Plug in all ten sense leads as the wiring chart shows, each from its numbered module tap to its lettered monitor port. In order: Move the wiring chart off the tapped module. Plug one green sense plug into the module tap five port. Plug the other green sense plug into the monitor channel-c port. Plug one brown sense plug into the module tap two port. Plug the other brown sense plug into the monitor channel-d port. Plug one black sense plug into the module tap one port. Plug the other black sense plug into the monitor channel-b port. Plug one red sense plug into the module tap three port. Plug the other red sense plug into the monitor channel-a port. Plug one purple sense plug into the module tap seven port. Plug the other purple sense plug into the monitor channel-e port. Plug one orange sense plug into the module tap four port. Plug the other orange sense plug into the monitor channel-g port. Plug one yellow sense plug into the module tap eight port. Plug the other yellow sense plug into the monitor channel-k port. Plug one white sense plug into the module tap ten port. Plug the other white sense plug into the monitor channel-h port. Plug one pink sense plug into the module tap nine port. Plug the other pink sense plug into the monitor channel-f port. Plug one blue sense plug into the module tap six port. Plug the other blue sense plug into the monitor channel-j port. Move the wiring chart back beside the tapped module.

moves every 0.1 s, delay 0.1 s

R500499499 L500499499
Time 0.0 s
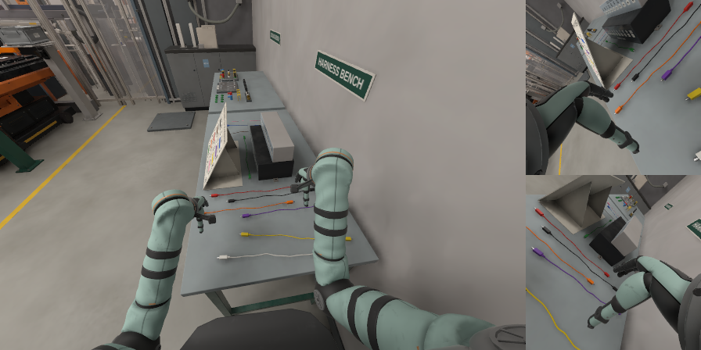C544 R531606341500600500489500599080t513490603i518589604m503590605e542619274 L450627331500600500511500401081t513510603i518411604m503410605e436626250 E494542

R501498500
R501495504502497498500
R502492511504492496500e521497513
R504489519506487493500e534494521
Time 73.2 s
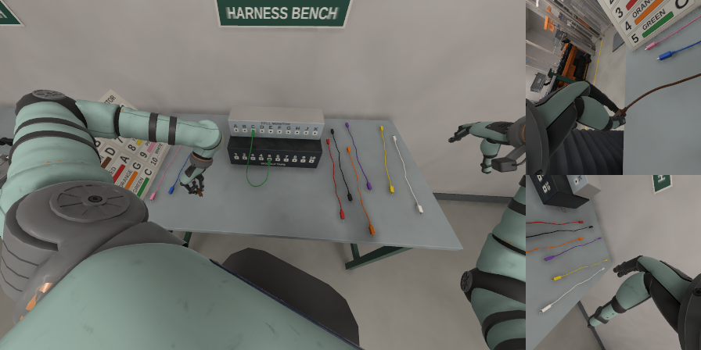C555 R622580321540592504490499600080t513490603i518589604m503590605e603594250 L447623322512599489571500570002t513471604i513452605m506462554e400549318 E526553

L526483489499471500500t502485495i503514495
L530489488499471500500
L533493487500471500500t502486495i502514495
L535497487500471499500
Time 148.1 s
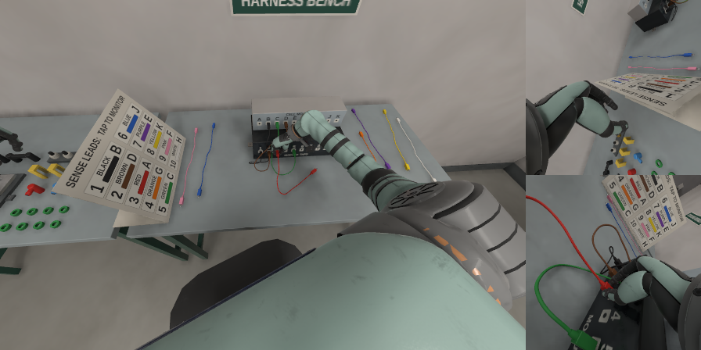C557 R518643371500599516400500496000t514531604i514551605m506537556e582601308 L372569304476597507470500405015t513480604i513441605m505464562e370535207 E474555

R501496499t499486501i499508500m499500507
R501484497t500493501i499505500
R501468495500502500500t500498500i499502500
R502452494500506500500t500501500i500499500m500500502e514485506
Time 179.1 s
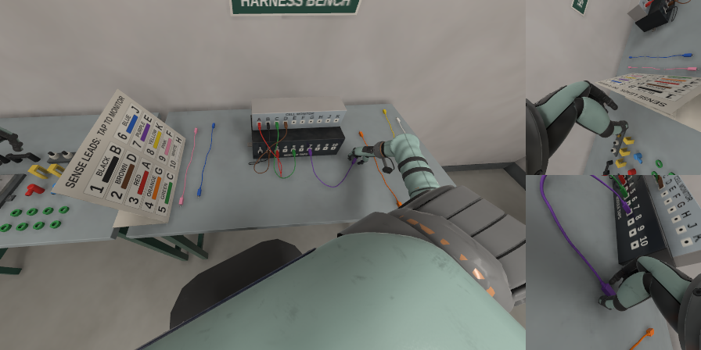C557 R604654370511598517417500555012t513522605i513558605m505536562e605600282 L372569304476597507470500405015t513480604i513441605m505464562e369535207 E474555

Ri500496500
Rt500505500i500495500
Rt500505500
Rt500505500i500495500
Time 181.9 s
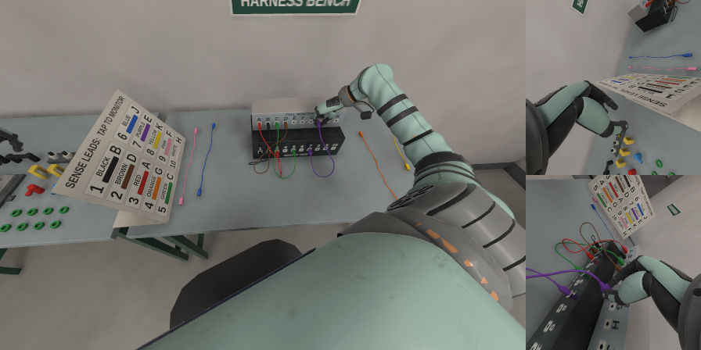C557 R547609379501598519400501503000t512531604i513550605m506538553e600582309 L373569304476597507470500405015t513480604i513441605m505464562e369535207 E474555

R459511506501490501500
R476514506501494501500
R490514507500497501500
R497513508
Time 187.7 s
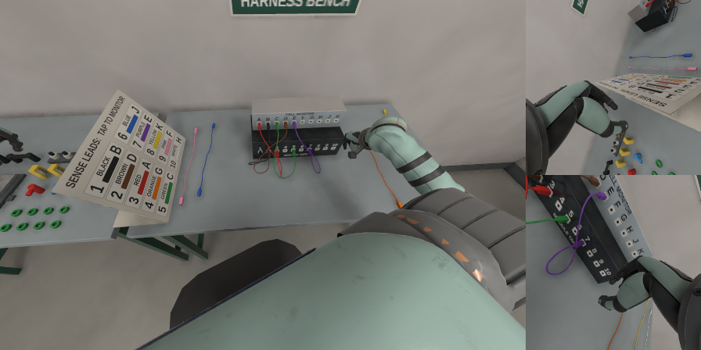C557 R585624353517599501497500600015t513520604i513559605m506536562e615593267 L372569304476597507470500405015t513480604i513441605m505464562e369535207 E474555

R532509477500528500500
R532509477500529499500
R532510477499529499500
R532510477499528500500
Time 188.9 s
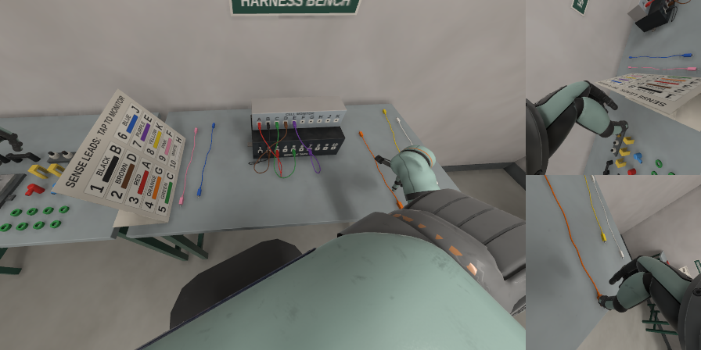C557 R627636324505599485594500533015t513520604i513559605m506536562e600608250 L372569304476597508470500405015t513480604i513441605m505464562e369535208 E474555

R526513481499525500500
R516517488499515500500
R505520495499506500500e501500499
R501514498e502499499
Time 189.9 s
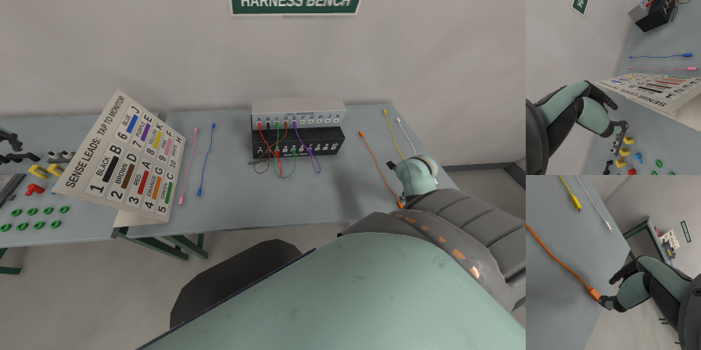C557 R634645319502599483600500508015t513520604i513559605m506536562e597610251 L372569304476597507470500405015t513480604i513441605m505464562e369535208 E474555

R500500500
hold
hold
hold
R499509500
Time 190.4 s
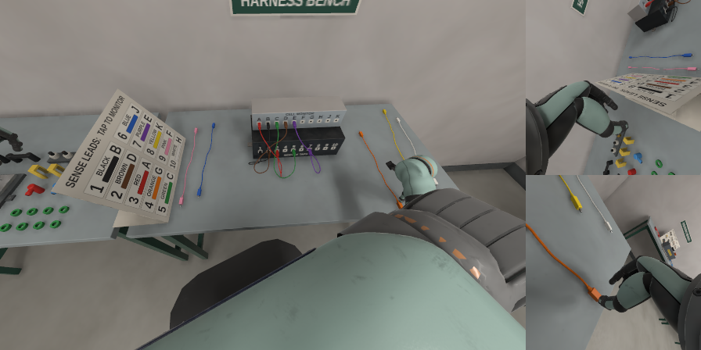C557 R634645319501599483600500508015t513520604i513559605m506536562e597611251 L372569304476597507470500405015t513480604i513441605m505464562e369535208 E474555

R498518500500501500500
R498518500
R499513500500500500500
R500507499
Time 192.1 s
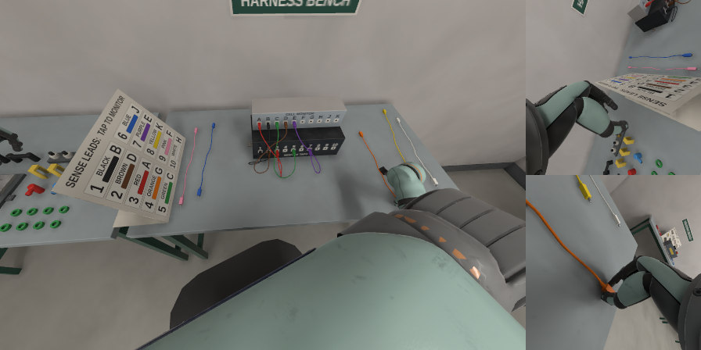C557 R634654319501599483600500508003t513528604i514551604m506537556e597611251 L372569304476597507470500405015t513480604i513441605m505464562e369535208 E474555

R501498500t500501500
R501490499t500502500i500498500m500500501e502498500
R500482499e502499500
R500479500e500500502
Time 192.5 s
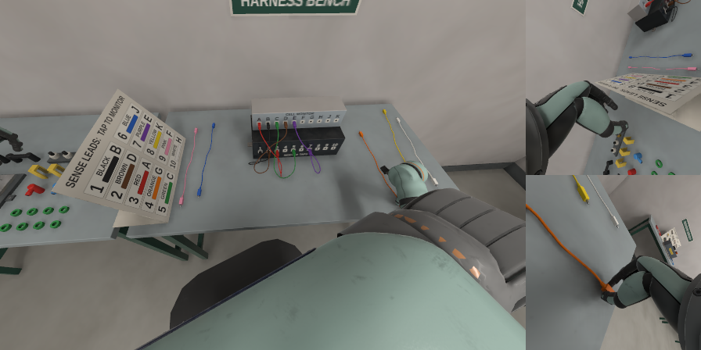C557 R634650319501599483600500508003t513529604i513551605m506537557e597611250 L372569304476597507470500405015t513480604i513441605m505464562e369535208 E474555

R500481500t500503499i500497499
R500488499
Ri500497499
Rt500503499
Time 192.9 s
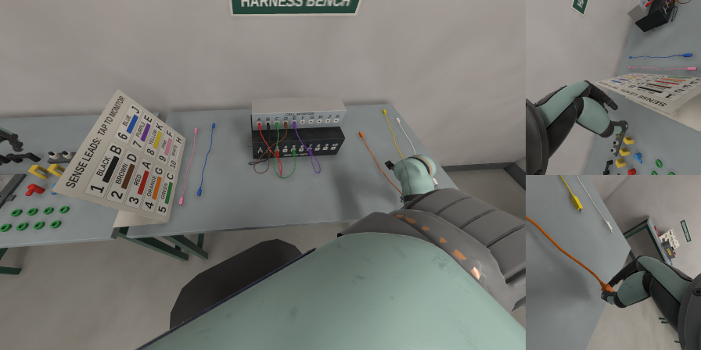C557 R634645319501599483600500508002t513529604i513551605m506537557e597611251 L372569304476597507470500405015t513480604i513441605m505464562e369535208 E474555

hold
R498499499500499500500t500505499i501495499
R485499497502494500500t500507498i501493498m500500498
R470500494505488501500
R456500492507481502500t500508498i501492498m500500498e499492463
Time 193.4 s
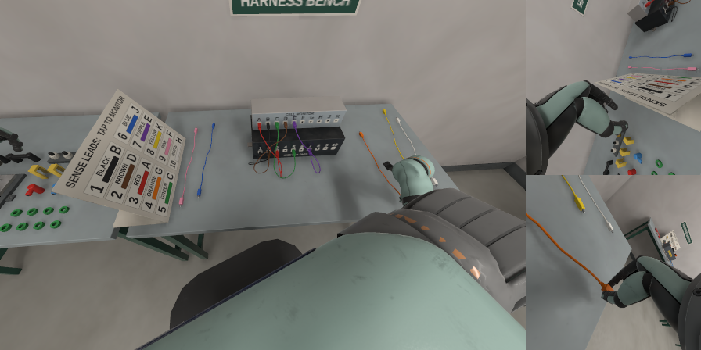C557 R629646318502599486599500514001t513530604i513550605m506537556e595611245 L372569304476597507470500405015t513480604i513441605m505464562e369535207 E474555

R445500491508476502500t501509497i502491497m500500498e501487458
R440500491507475503500t501510496i502490496e501486464
R438500492504474503500t501511496i502488496e501487473
R438500495502474502500m500501499e501491484
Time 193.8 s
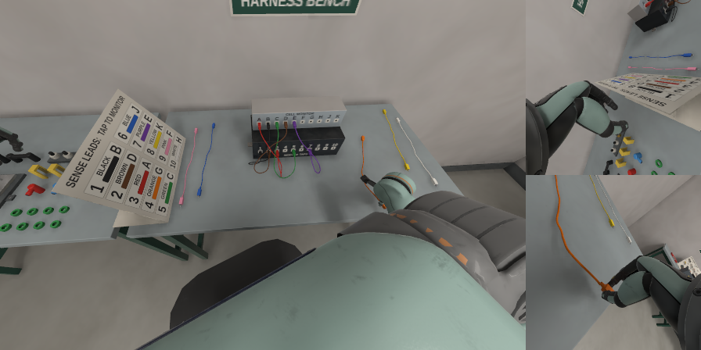C557 R605646315503600496588499548001t513530604i514550605m506537554e596606231 L372569304476597507470500405015t513480604i513441605m505464562e369535208 E474555

R438499497500474501500e501497495
R437498498498474500500e500502503
R437498498498475499500e498506510
R437497498498475499500e495510515
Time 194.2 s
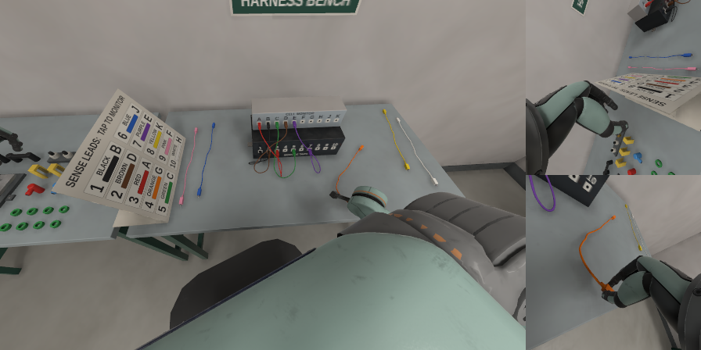C557 R577646313505600497563499578001t513530604i514549605m506538553e595606231 L372569304476597507470500405015t513480604i513441605m505464562e369535208 E474555

R437496499498476499500e490515520
R437494499498477498500e483519523
R437494499498478497500e477521525
R437493499498479497500e471522526
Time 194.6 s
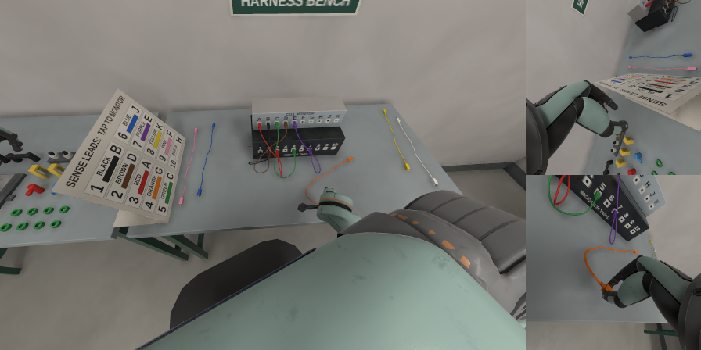C557 R549644312511599497531499595001t513530604i514549605m506538553e587615240 L372569304476597507470500405015t513480604i513441605m505464562e369535208 E474555

R437492500499479497500e467520527
R438492501499478497500e466518529
R441492503499476497500e469514532
R454492510500474498500e485508538
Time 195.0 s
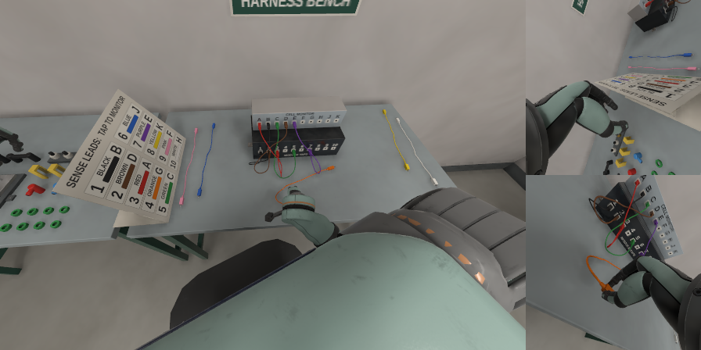C557 R518641313518598501494500600001t513530604i514549605m506538553e573623253 L372569304476597507470500405015t513480604i513441605m505464562e370536208 E474555

R471493517500472499500
R490496525500471500500
R505497530500471501500
R512497533499471501500
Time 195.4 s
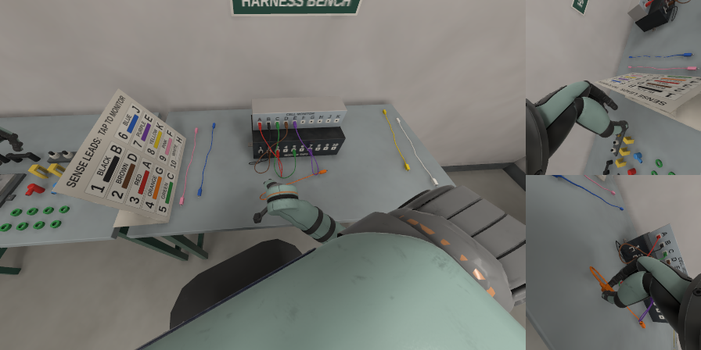C557 R511640321518598508458500591001t513530604i514549605m506538553e581619273 L373569304476597507470500405015t513480604i513441605m505464562e370535208 E474555

R515497534499471501500e550459549
R516497534500471502500
R516496534499471502500
R516496534499471501500
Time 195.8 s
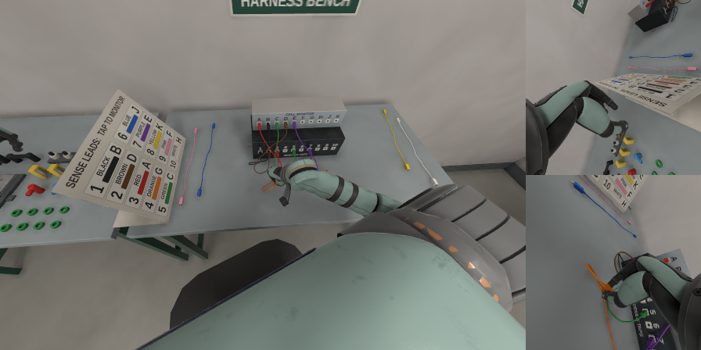C557 R517639338512598514419501559001t513530604i514549605m506538553e600600292 L372569304476597507470500405015t513480604i513441605m505464562e369535207 E474555

R516496535500471501500
R516496535499471501500e511459529
R516496535499472501500e503468526
R515495533500475501500e496479521
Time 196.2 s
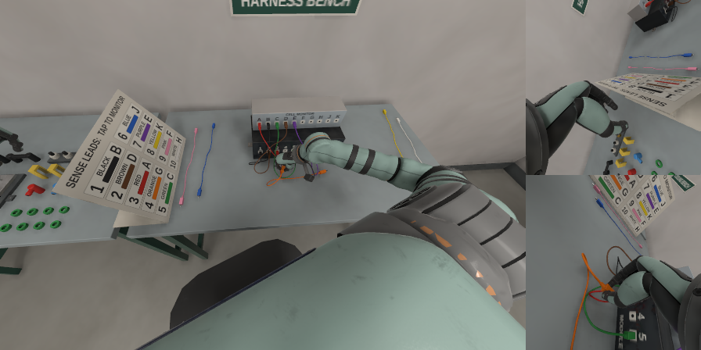C557 R523639351505599516403502524001t513530604i514549605m506538553e605582304 L373569304476597507470500405015t513480604i513441605m505464562e369535207 E474555

R512496529500478501500
R508501522500485501500
R504506516500492501500
R502508512t503511497
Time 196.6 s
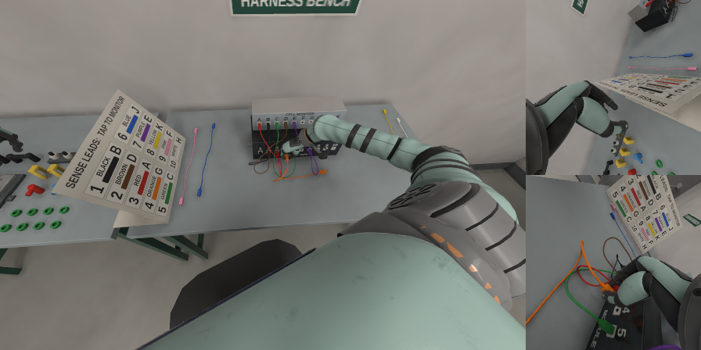C557 R527640363499599516400500495001t513530604i514549605m506538553e600582310 L373569304476597507470500405015t513480604i513441605m505464562e369535207 E474555

R500508509
R500505505501500499500
hold
R500499500
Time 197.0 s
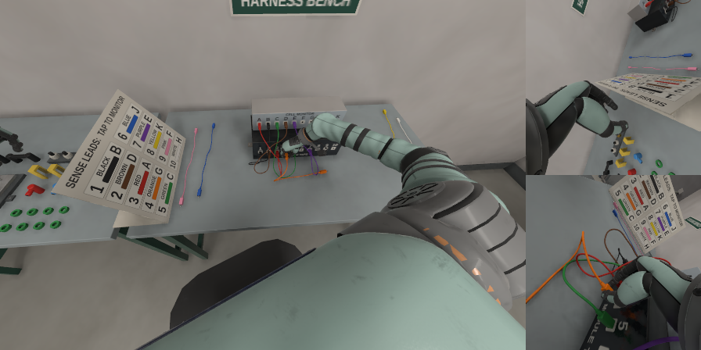C557 R527643366499599517400500494001t514530604i514549605m506538553e598584311 L373569304476597507470500405015t513480604i513441605m505464562e369535207 E474555

hold
hold
hold
hold
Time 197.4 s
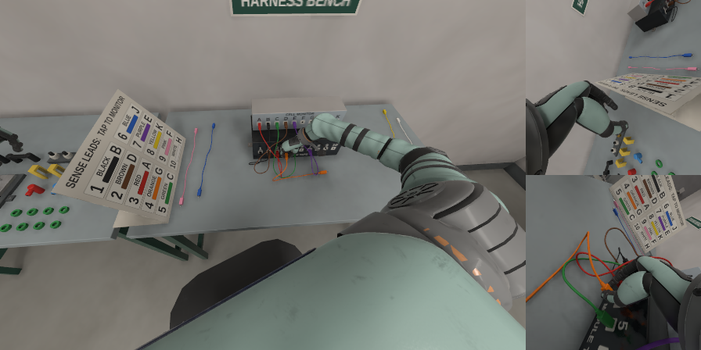C557 R527643366499599517400500494001t514530604i514549605m506538553e598584311 L373569304476597507470500405015t513480604i513441605m505464562e369535207 E474555

R501498502500497500500t500511496i502488495
R501498505500494500500
R500498506
R500498506
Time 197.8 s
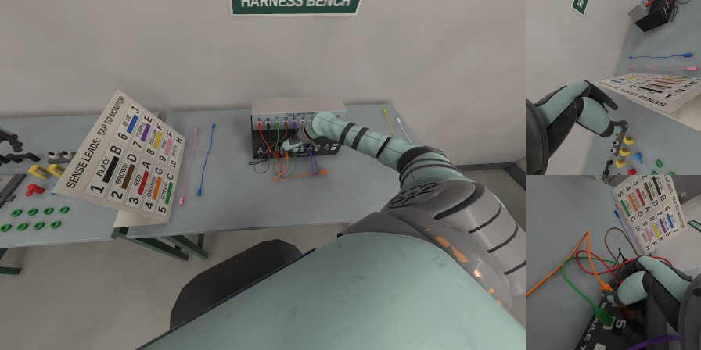C557 R527643368498599517401500489001t513530604i514549605m506538553e596584312 L373569304476597507470500405015t513480604i513441605m505464562e369535207 E474555

R500499503
R500499501501500500500
hold
hold
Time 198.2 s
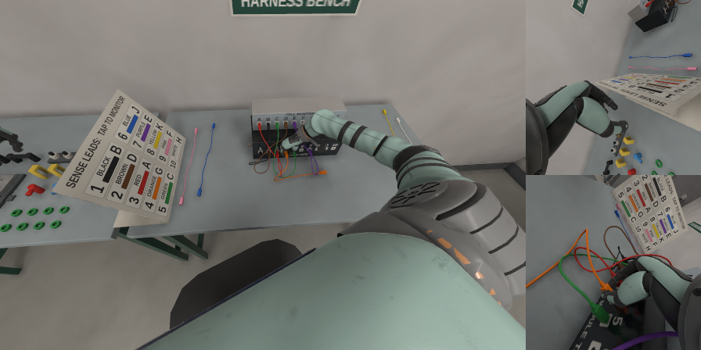C557 R527643370498599517401500489001t514529604i514549605m506538553e595584313 L373569304476597508470500405015t513480604i513441605m505464562e369535207 E474555

R500499503t501515494i502486494
R500499505t502525488i504477488
R501499506t502529485i505473485
R501499506t502529485i506472484
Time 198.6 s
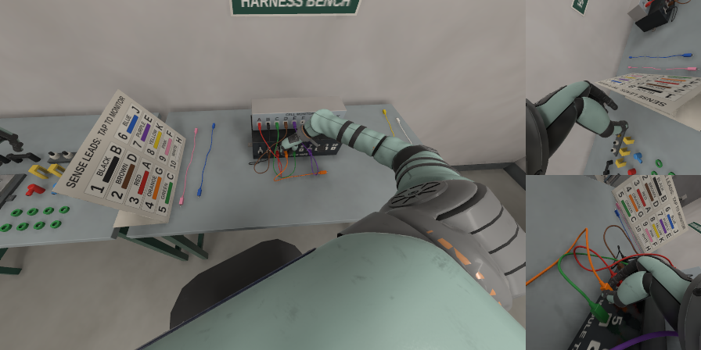C557 R526643371499599517401500488000t515530604i514549604m506538553e594585314 L372569304476597508470500405015t513480604i513441605m505464562e369535208 E474555

R501499507
R502499507
R503500507
R503500508
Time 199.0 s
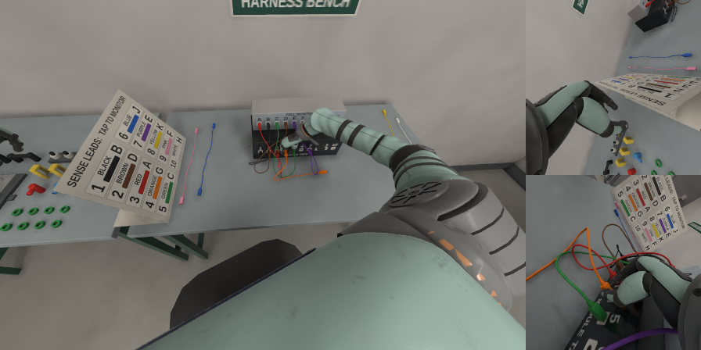C557 R527643372498599517401500488000t516531604i514549604m506538553e594585315 L372569304476597508470500405015t513480604i513441605m505464562e370536209 E474555

hold
R502499506
R501498505t499528485i506471483
R501499505
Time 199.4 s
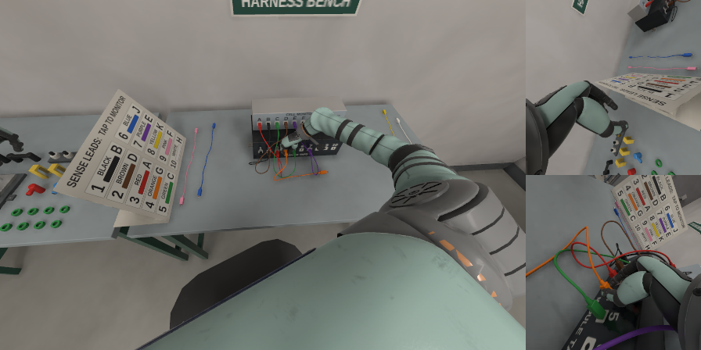C557 R527643373498599517401500488000t517531604i513549604m506538553e593585315 L372569304476597508470500405015t513480604i513441605m505464562e370536208 E474555

hold
hold
hold
R501499502t498515494i502484493
R501499499t500501500i500500501
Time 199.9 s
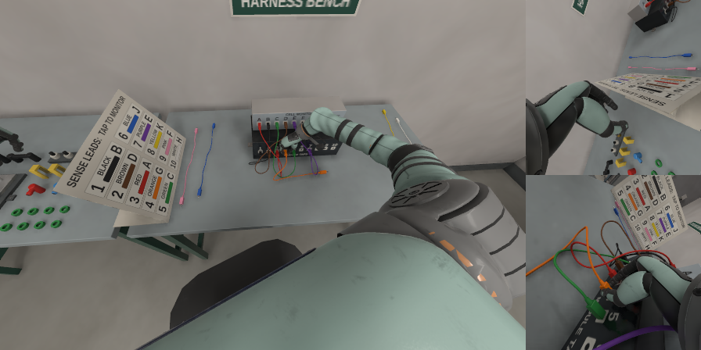C557 R526643373498599517401500488000t516531604i513549604m506538553e593585315 L372569304476597508470500405015t513480604i513441605m505464562e369536208 E474555

R501499499500500500500t501499500i501501500
Rt501499500i501501500
Rt500498499i500501499
R501496498t500498500i500502500
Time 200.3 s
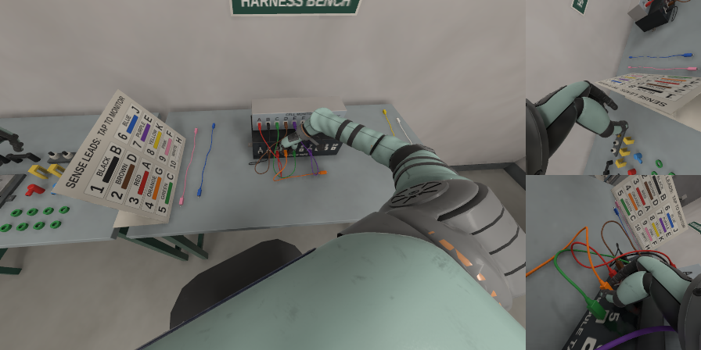C557 R526643372498599517401500488003t517529604i514551605m506538553e593585314 L372569304476597507470500405015t513480604i513441605m505464562e369535207 E474555

R501482496500501500500t498491500i500508500m500499503
R501468494500504501500t497492501i499508500m500498506
R503458494500513500500i499505500m499498506
R505454494500522500500t497497500m499500506
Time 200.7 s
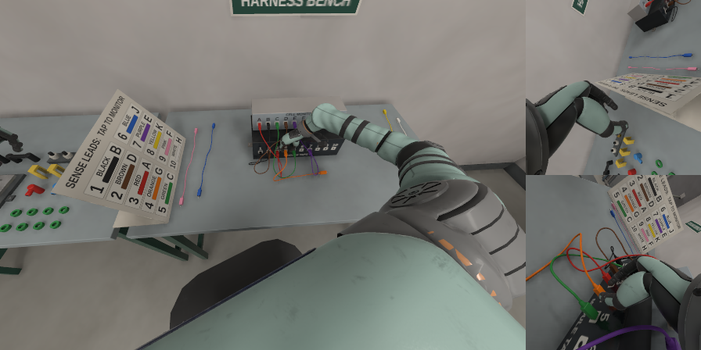C557 R527631370500598517400501498014t515521604i513559605m506536558e599577313 L373569304476597507470500405015t513480604i513441605m505464562e369535207 E474555

R511462493501527501500
R519474491501529501500m500500502
R529486488500529500500m500500502
R537495485500529500500
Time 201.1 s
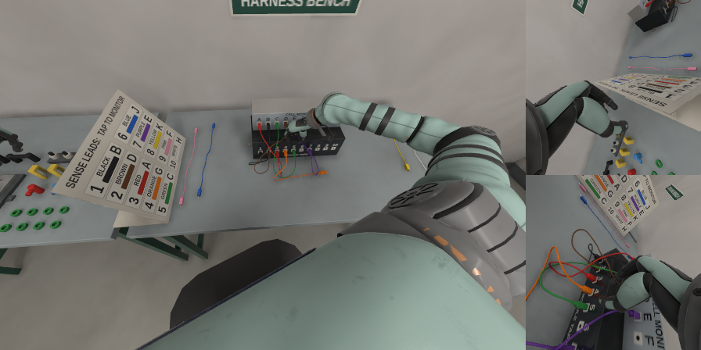C557 R534620367507598517406500535015t513520604i513559605m505536561e611562307 L373569304476597507470500405015t513480604i513441605m505464562e369535207 E474555

R539499485500530501500
R538502485500530500500e517482477
R534508486500530500500e512496480
R531514488500530500500e508512482
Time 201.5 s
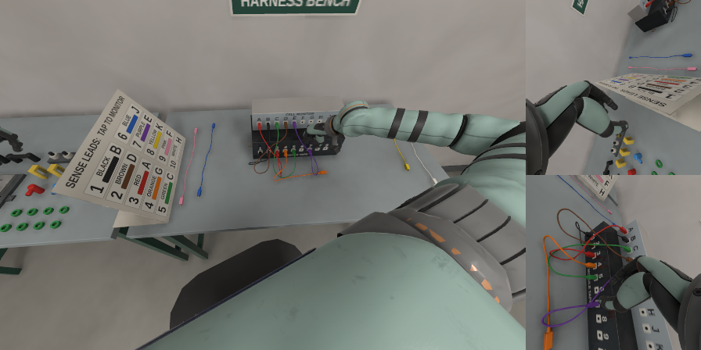C557 R550620361514598513431500573015t513520604i513559605m505536562e618554297 L373569304476597507470500405015t513480604i513441605m505464562e369535207 E474555

R527522490500530499500e505528484
R524530491500530499500
R521534493500529499500
R517535494500527498500
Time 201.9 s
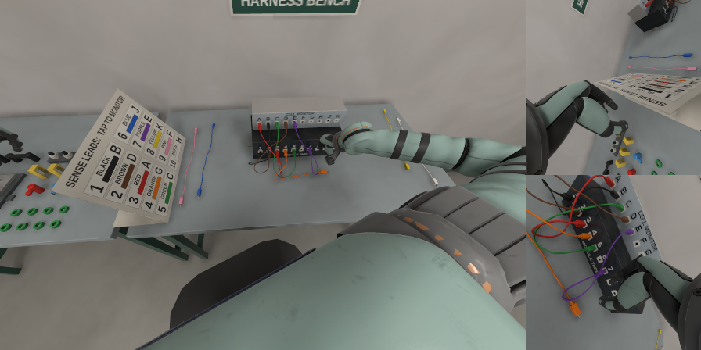C557 R562631357518598506470500595015t513520604i513559605m505536562e619568290 L372569304476597507470500405015t513480604i513441605m505464562e369535207 E474555

R510532495500517499500
R504526497500507499500
R501516498
R500506499
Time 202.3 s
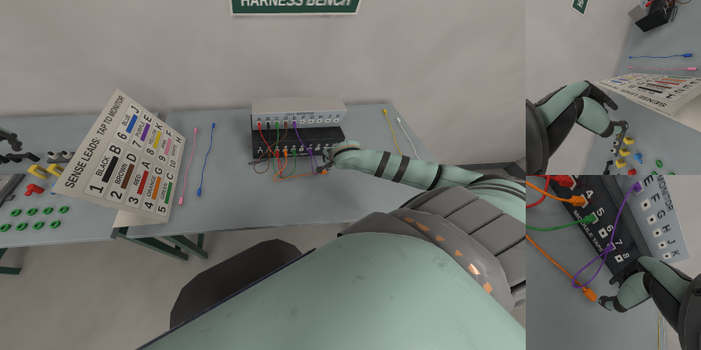C557 R566644355520598502491500600015t513520604i513559605m505536562e616580288 L372569304476597507470500405015t513480604i513441605m505464562e369535207 E474555

hold
hold
hold
R500510498500498500500
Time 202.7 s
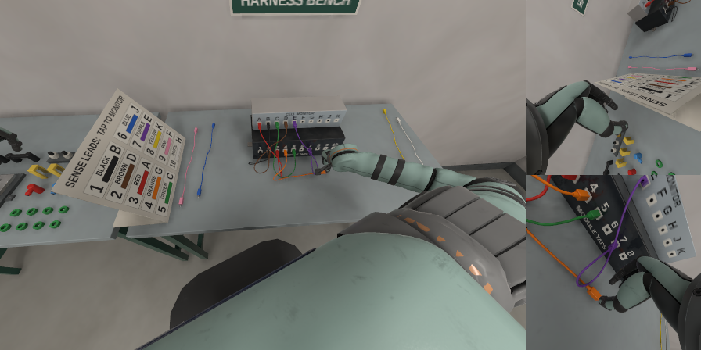C557 R566646355520598502491500600015t513520604i513559605m505536562e616580288 L372569304476597507470500405015t513480604i513441605m505464562e369535207 E474555

R500519497500497500500
R500518498500498500500
R499514499500499500500
R500507499
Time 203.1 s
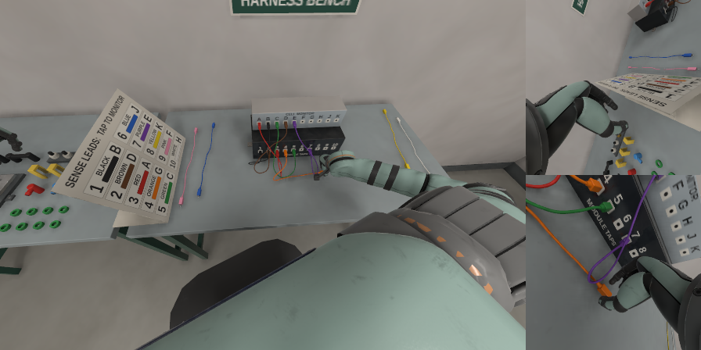C557 R565653355520598502488501599015t513520604i513559605m505536562e614585286 L372569304476597507470500405015t513480604i513441605m505464562e369535207 E474555

R501502499
hold
R500499499
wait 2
Rt500502500i500498500
Rt500504500i500496500
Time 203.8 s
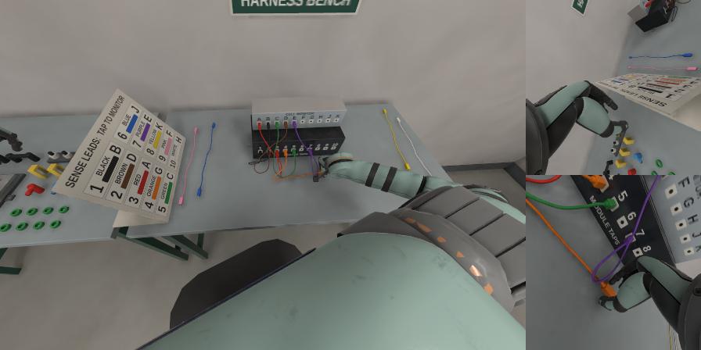C557 R566654355520598502488500599015t513520604i513559605m505536562e614585286 L372569304476597507470500405015t513480604i513441605m505464562e369535207 E474555

hold
Rt500503500i500496500
Rt500503500i500495500
hold
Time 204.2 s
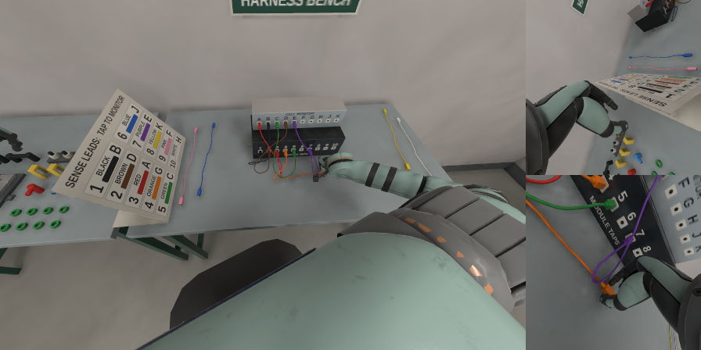C557 R566654355520598502488500599009t513524604i513556605m505536562e614585286 L373569304476597507470500405015t513480604i513441605m505464562e369535207 E474555

Rt500503500i501495500
R501498499t500503500i501495500
R501490499i501495500
R500482500t499503500i500495500
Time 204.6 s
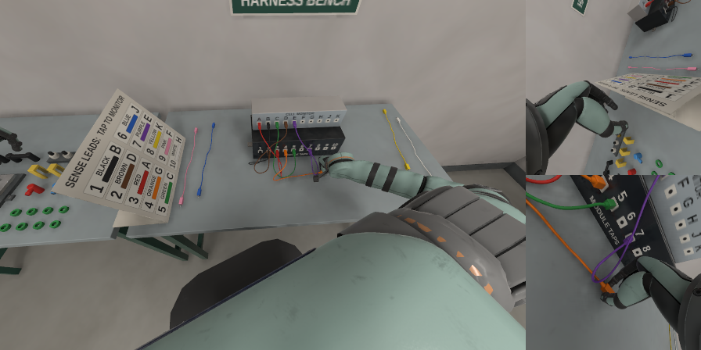C557 R566652355520598502488500599004t513527604i513550606m505536562e615584286 L372569304476597507470500405015t513480604i513441605m505464562e369535207 E474555

R500479499t499501500i500494500
R500481499t500502499i500496498
R500488499t501507498i501493497m500500498
Rt502509498m500500497
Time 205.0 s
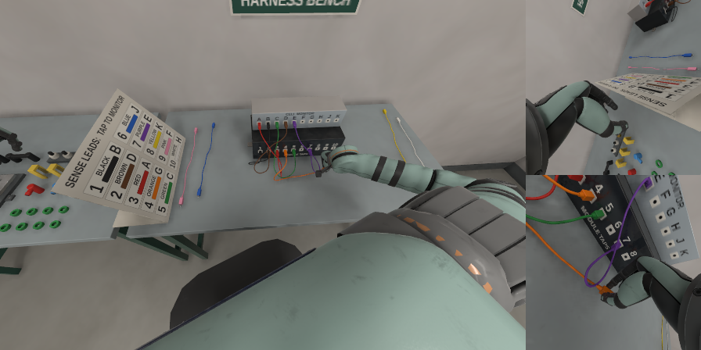C557 R565645355520598502488500599003t512527604i513548605m505537562e616580287 L372569304476597507470500405015t513480604i513441605m505464562e369535207 E474555

Rt502510498i501494498
Ri501493498m500500497
Rt501508498m500500497
R500503499
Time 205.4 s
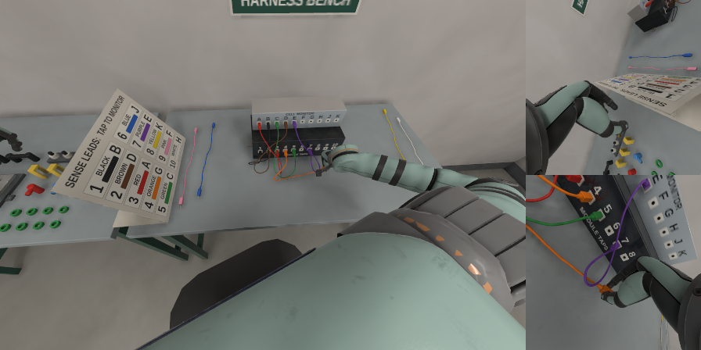C557 R566645355520598502488500599002t513528604i513548605m505537558e616580287 L372569304476597507470500405015t513480604i513441605m505464562e369535207 E474555

R500511499
R500515499m500500497e496507500
R500516499
R500512499
